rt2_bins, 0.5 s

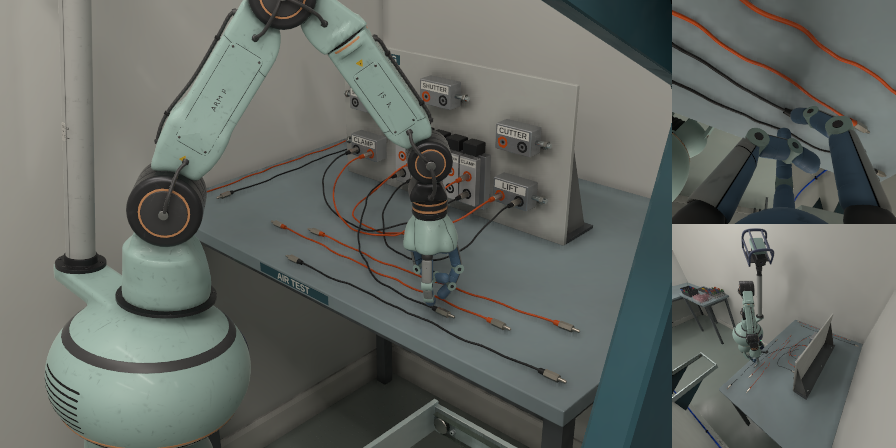R 311 -263 37, 0 -4 -100, 6 -100 4, 26, tips 0 28 103, 15 9 147, -15 9 147. Base. Camera -644 -1115 778, 59 68 -43, 74 -67 -4

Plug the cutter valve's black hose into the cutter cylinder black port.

0 129 128 111 128 128 128 209 128 128 128 128 128 128 128 128 128 128 128 128
